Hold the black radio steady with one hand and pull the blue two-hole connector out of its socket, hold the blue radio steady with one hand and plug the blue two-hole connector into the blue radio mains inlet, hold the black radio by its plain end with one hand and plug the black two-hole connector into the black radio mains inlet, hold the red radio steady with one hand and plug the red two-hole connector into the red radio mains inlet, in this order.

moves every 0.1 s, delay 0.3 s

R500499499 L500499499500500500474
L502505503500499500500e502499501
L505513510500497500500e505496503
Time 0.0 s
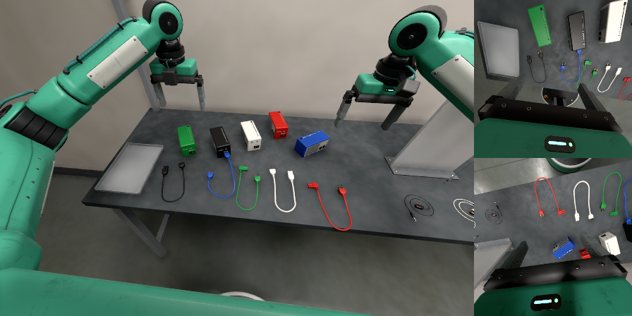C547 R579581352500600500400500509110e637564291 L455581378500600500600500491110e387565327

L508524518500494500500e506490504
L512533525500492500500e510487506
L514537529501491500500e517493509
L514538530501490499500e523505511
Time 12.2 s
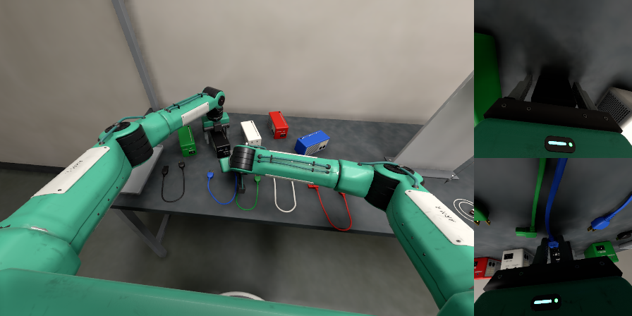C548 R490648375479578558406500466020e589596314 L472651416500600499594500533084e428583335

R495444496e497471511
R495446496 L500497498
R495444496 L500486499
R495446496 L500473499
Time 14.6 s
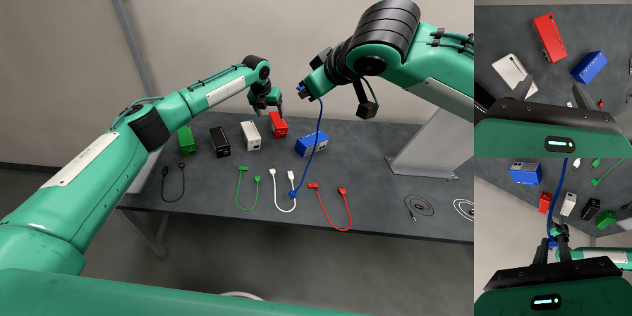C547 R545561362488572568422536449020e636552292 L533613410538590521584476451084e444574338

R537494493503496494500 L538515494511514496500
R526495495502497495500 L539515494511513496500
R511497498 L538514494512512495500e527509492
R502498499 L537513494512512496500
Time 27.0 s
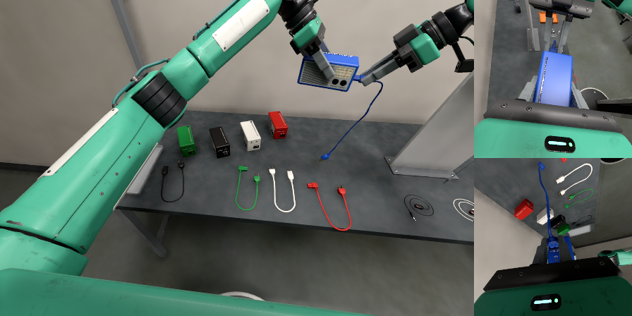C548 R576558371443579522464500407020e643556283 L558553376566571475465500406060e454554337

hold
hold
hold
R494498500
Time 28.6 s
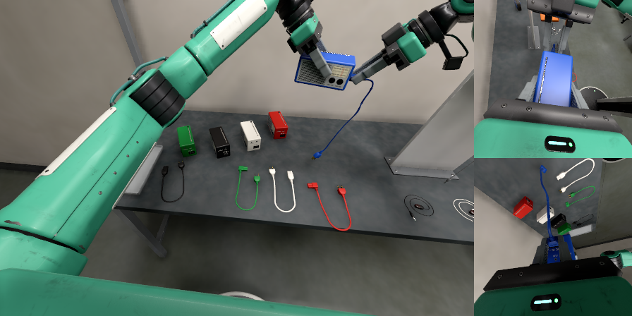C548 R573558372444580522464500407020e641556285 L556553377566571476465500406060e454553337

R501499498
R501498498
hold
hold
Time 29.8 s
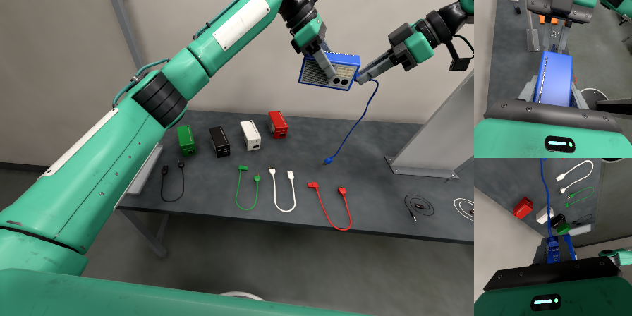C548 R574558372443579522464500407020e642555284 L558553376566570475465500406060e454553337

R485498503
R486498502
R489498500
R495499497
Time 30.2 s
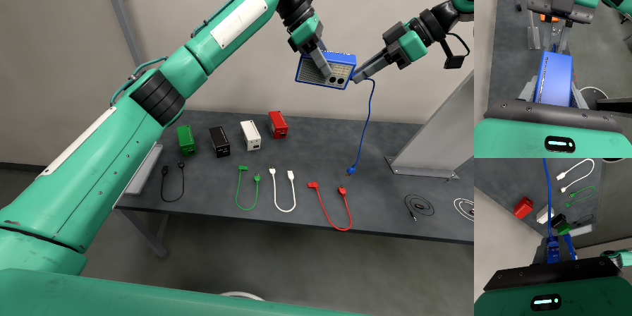C548 R572558373444580522464500407020e640554286 L555552377565572476465500406060e453552338

R500499495
R504499495
R505498495
R504498496
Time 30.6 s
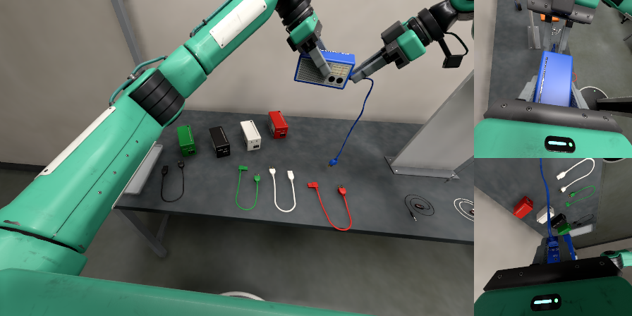C548 R572558373444580522464500407020e641555285 L556552377565572476465500406060e454553337

R502498497
hold
hold
hold
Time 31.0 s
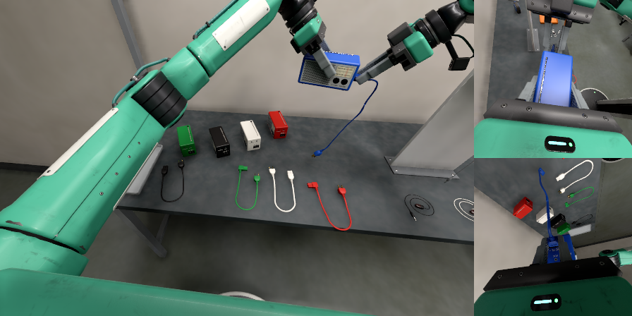C548 R574558371442579522464500407020e642555284 L558553376567570475464500407060e454553337

hold
hold
R500498498500500500521
hold
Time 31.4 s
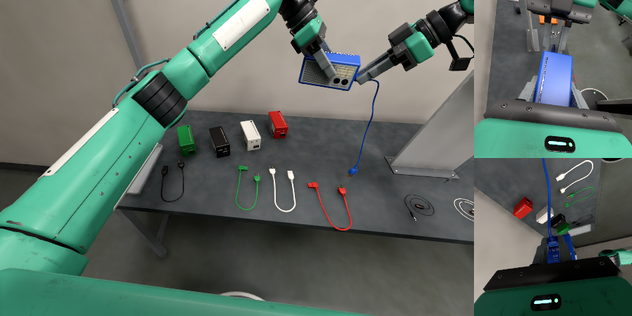C548 R574558371442579522464500407020e642555284 L558553376567570475464500407060e454553337

hold
R499499499
R500498499
R504492497
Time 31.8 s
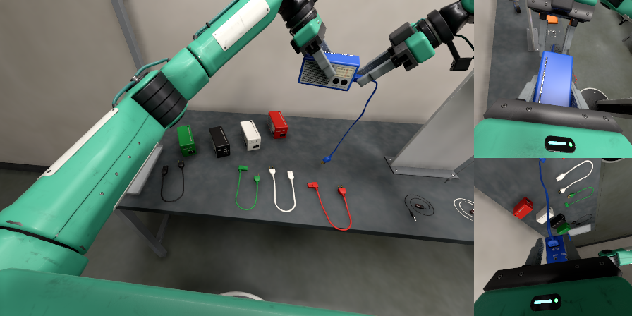C548 R575558371442579522464500407041e642555284 L558553376566571475465500406060e454553337

R508485495
R511480493e501491498
R512480492e502491496
R511483493
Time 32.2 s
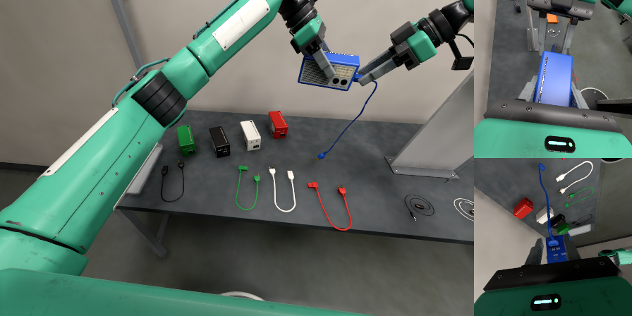C548 R576556371442579522464500407041e642554283 L558553376566571475465500406060e454553337

R508487495
R503492498
hold
hold
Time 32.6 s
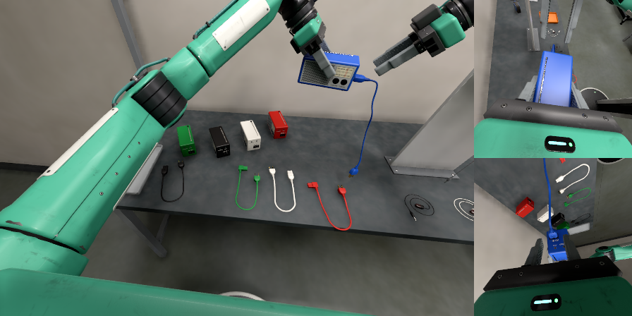C547 R582548369442579522464500407041e643551282 L558553376566571475465500406060e454553337

hold
hold
hold
hold
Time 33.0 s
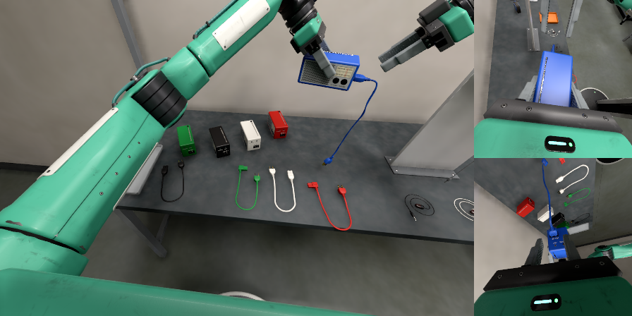C548 R582547368442579522464500407041e643551281 L558553376566571475465500406060e454553337

hold
hold
hold
hold
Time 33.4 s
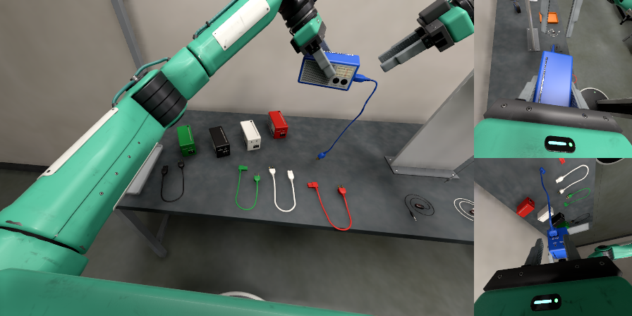C548 R582547368442579522464500407041e643551281 L558553376566571475465500406060e454553337

hold
hold
hold
hold
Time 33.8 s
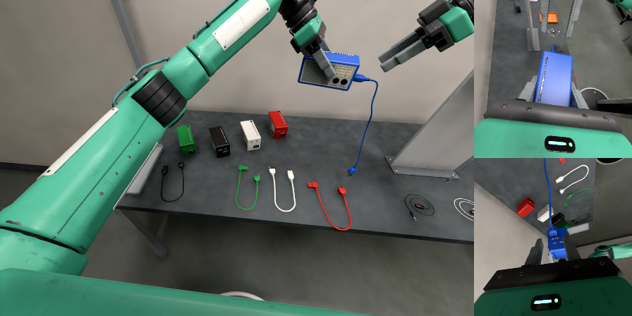C548 R582547368442579522464500407041e643551281 L558553376566571475465500406060e454553337

hold
hold
hold
hold
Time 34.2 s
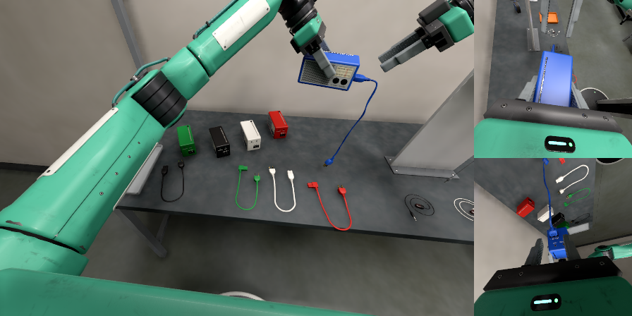C548 R582547368442579522464500407041e643551281 L558553376566571475465500406060e454553337

hold
hold
hold
hold
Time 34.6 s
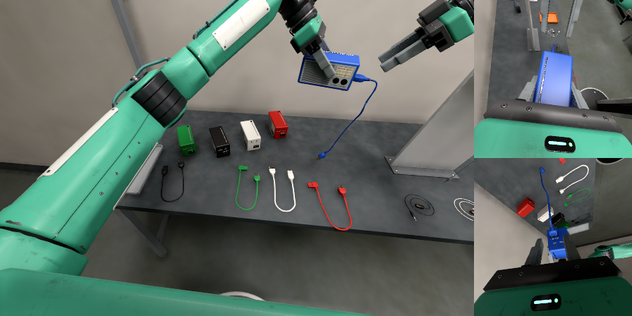C548 R582547368442579522464500407041e643551281 L558553376566571475465500406060e454553337

hold
hold
hold
hold
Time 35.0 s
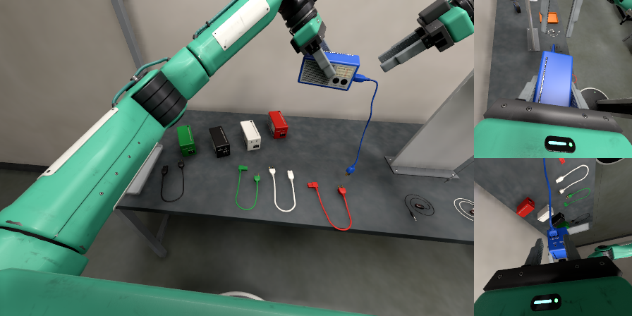C548 R582547368442579522464500407041e643551281 L558553376566571475465500406060e454553337

hold
hold
hold
hold
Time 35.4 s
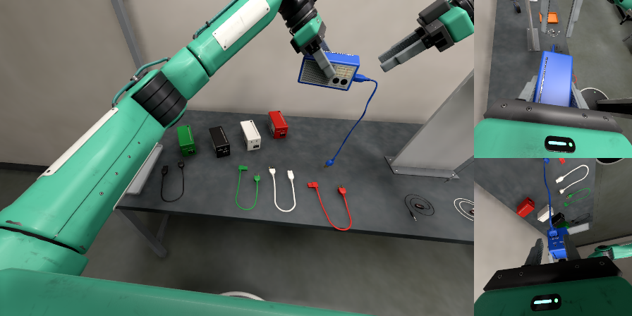C548 R582547368442579522464500407041e643551281 L558553376566571475465500406060e454553337

hold
hold
hold
hold
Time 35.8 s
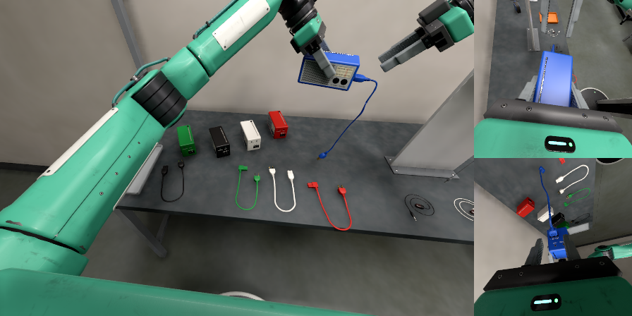C548 R582547368442579522464500407041e643551281 L558553376566571475465500406060e454553337

hold
hold
hold
hold
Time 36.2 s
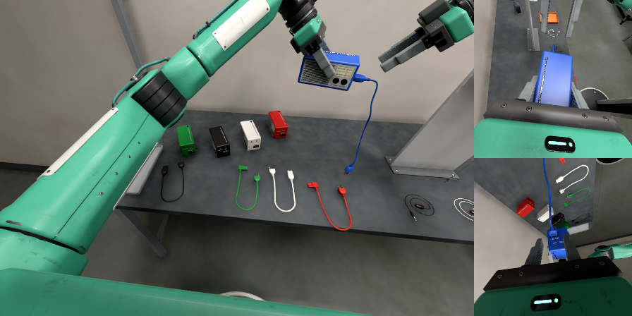C548 R582547368442579522464500407041e643551282 L558553376566571475465500406060e454553337

hold
hold
hold
hold
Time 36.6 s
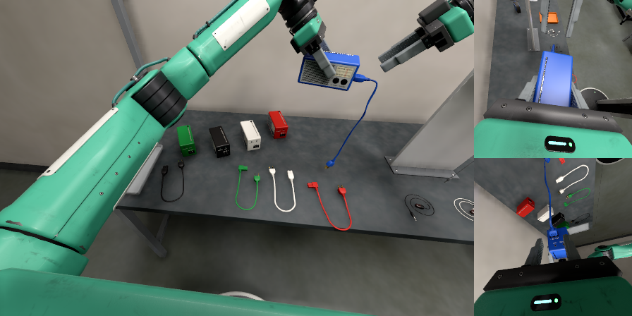C548 R582547368442579522464500407041e643551281 L558553376566571475465500406060e454553337

hold
hold
hold
hold
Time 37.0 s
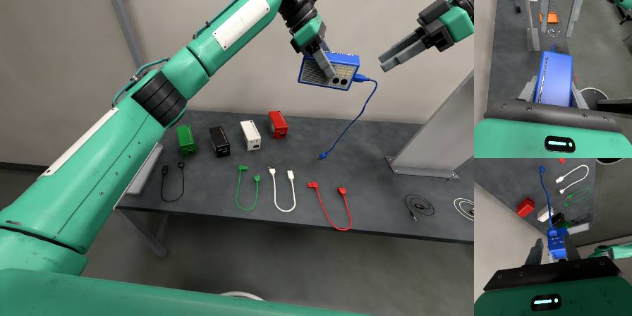C548 R582547368442579522464500407041e643551281 L558553376566571475465500406060e454553337

hold
hold
hold
hold
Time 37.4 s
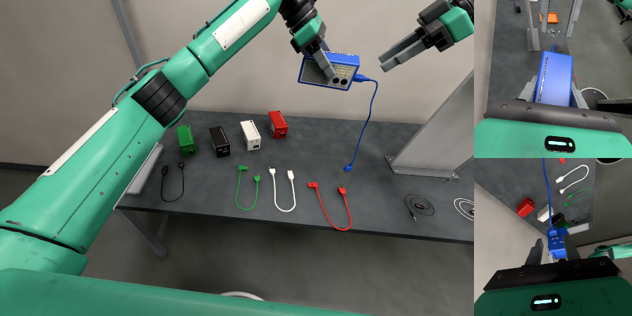C548 R582547368442579522464500407041e643551282 L558553376566571475465500406060e454553337

hold
hold
hold
hold
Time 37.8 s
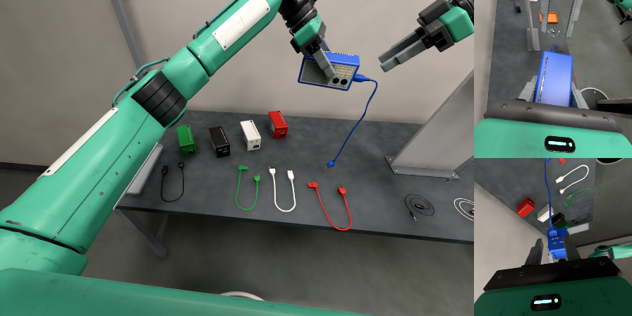C548 R582547368442579522464500407041e643551281 L558553376566571475465500406060e454553337

hold
hold
hold
hold
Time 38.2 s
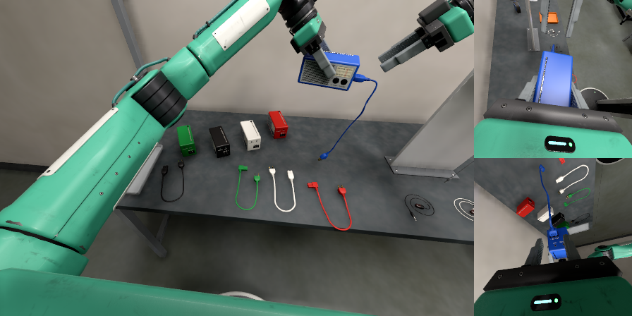C548 R582547368442579522464500407041e643551281 L558553376566571475465500406060e454553337

hold
hold
hold
hold
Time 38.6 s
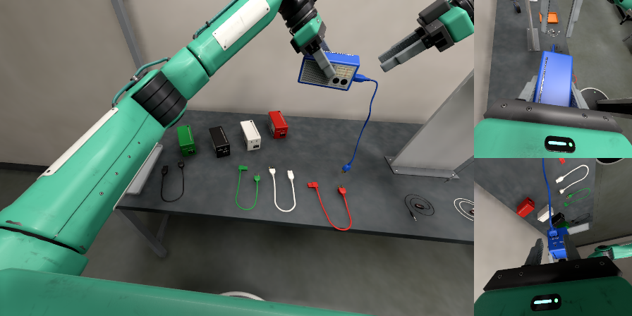C548 R582547368442579522464500407041e643551282 L558553376566571475465500406060e454553337

hold
hold
hold
hold
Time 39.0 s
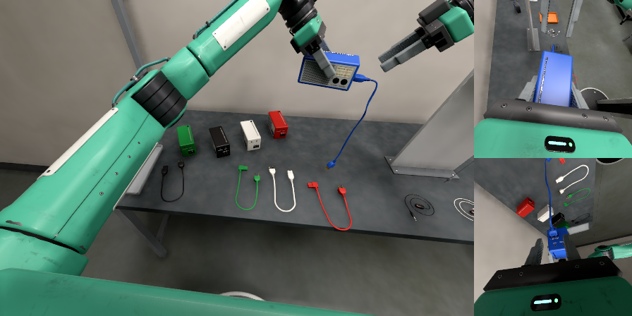C548 R582547368442579522464500407041e643551281 L558553376566571475465500406060e454553337

hold
hold
hold
R494505500
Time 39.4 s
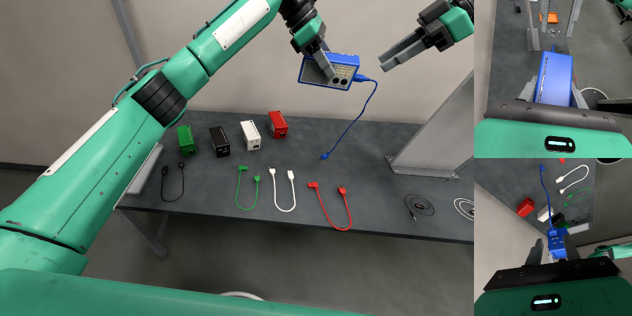C548 R582547368442579522464500407041e643551281 L558553376566571475465500406060e454553337

R489511502
R487514503
R487514504
R488513503
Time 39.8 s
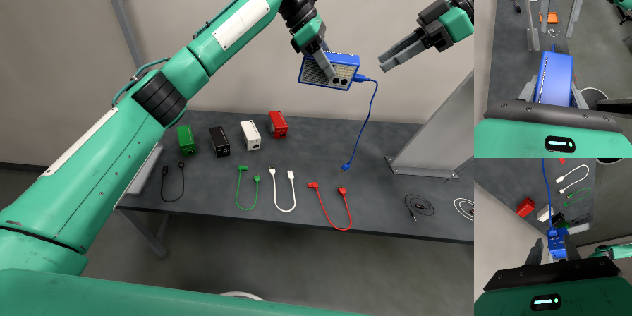C547 R581549369442579522464500407041e643552282 L558553376566571475465500406060e454553337

R489511502
R492509501
R494506501
R496502500
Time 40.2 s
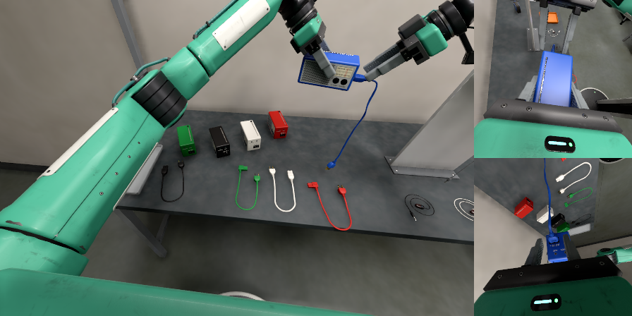C548 R576555371442579522464500407041e642554283 L558553376566571475465500406060e454553337

hold
hold
R498498499500500500460
R498498499500500500460
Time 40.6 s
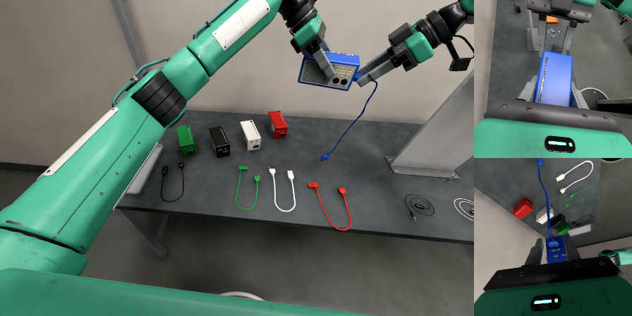C548 R574558371442579522465500407041e642555284 L558553376566571475465500406060e454553337

R499499499500500500469
hold
R499499498
hold
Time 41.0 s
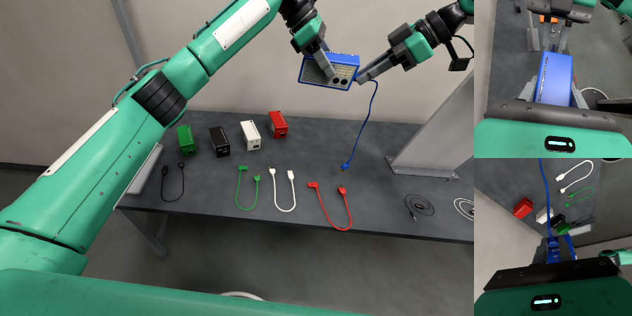C548 R574558372442579522464500407021e642555284 L558553376566571475465500406060e454553337

hold
hold
hold
hold
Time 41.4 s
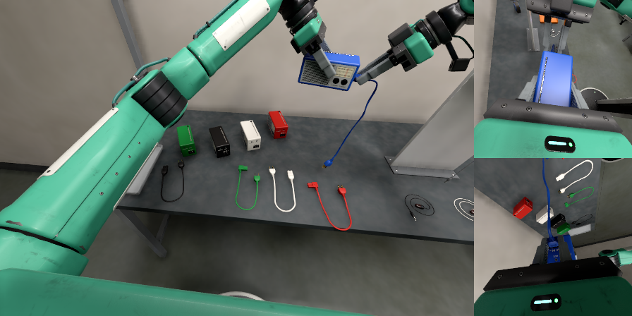C548 R574558371442579522464500407021e642555284 L558553376566571475464500407060e454553337

hold
R494498500
R490498502
R486498503
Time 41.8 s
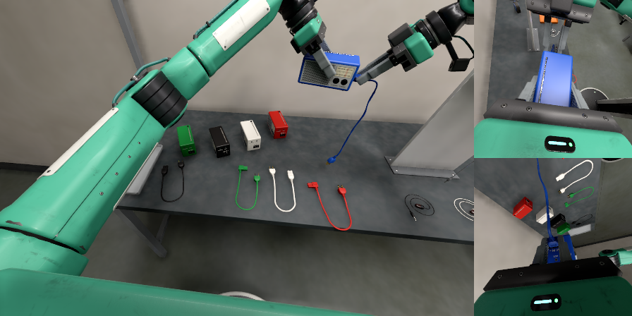C548 R574558371442579522464500407021e642555284 L558553376566571475464500407060e454553337

R484498503
R483498503e494497508
R483498503
R485499502
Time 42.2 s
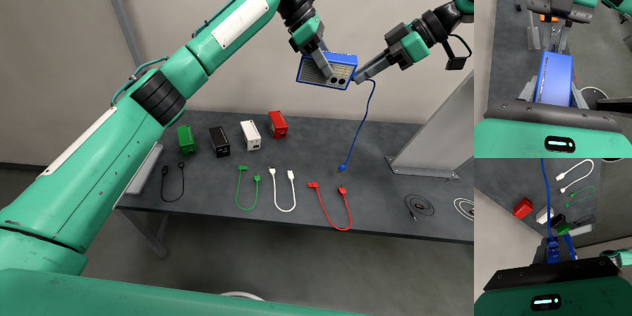C548 R573558372443579522464500407021e641555285 L556553377565572476465500406060e454553337

hold
hold
hold
hold
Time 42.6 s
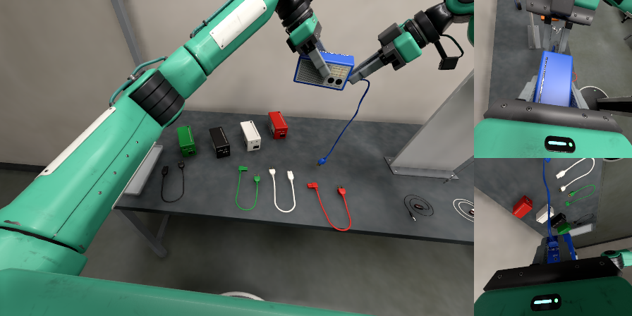C548 R570559374443580522464500407021e640555287 L555553378565572476465500406060e453553338

hold
hold
R493499498
R497499497
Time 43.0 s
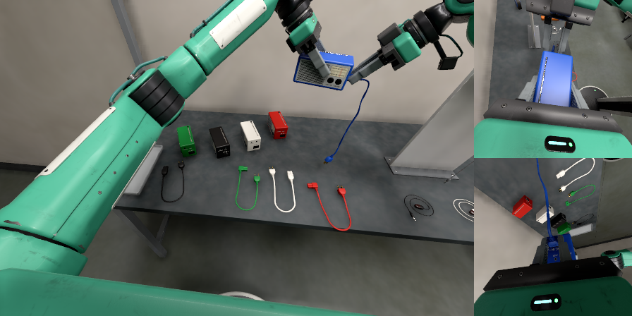C548 R570559374443580522464500407021e640555287 L555553378565572476465500406060e453553338

R500499496
R502499496
R503499496
R503499496500500500500
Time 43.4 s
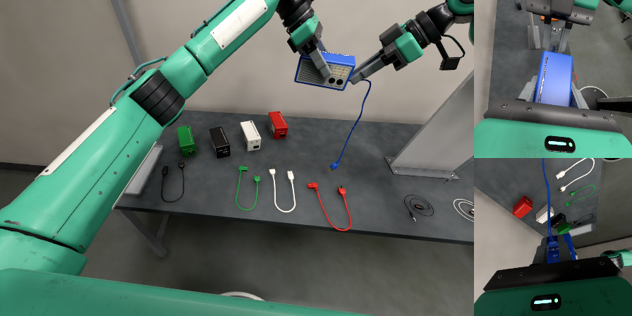C548 R571559373443579522464500407021e641555286 L556553377565572476465500406060e454553337

R503499497
R502498497
hold
hold
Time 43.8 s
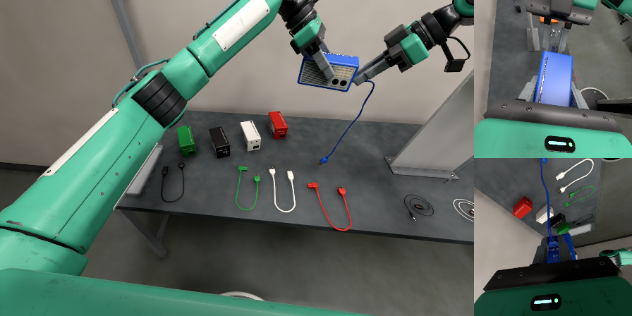C548 R573559372442579522464500407021e642555284 L558553376566571475465500406060e454554337

hold
hold
hold
R501499498500500500521
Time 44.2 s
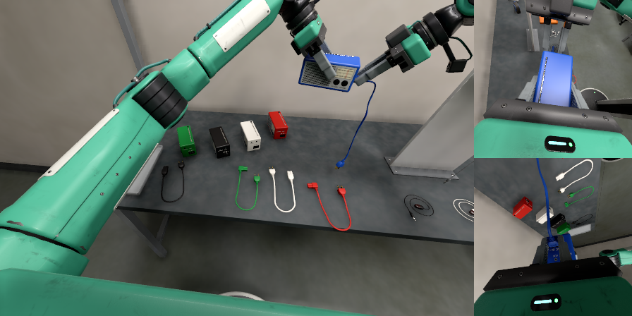C548 R573559372442579522464500407021e642555284 L558553376566570475464500407060e454554337

hold
hold
R498498499
R498498499
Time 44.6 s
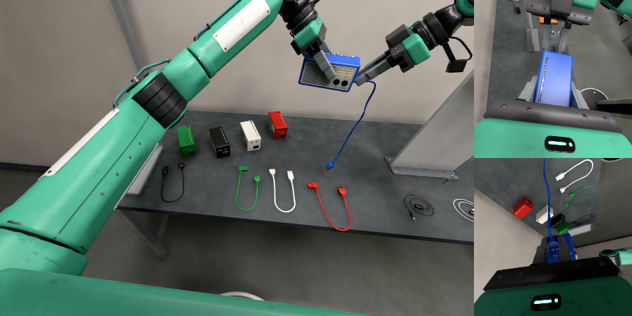C548 R574559372442579522464500407031e642556284 L558554376566571475465500407060e454554337

R502494497
R507488495
R510482494
R512479493
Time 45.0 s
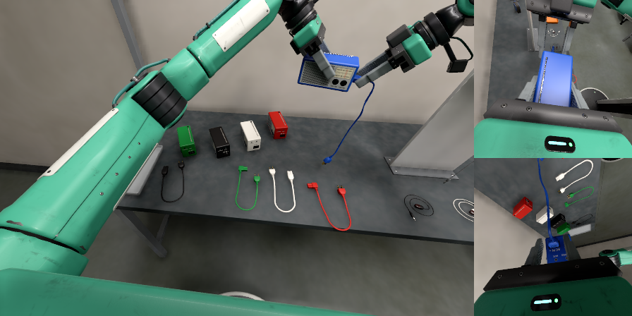C548 R574559371442579522464500407042e642555284 L558553376566571475465500406060e454554337

R512481494
R509485495
R504490496
hold
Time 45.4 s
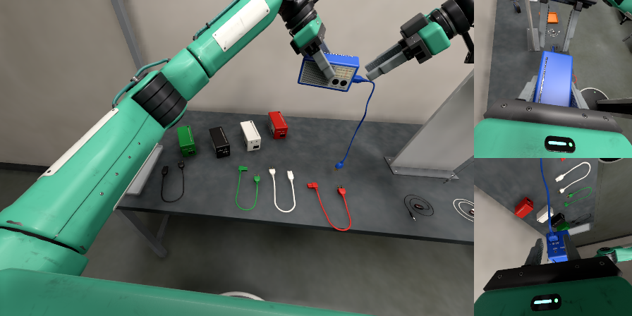C548 R579551369442579522464500407042e643553282 L558553376566571475465500406060e454554337

hold
R499499499
hold
hold
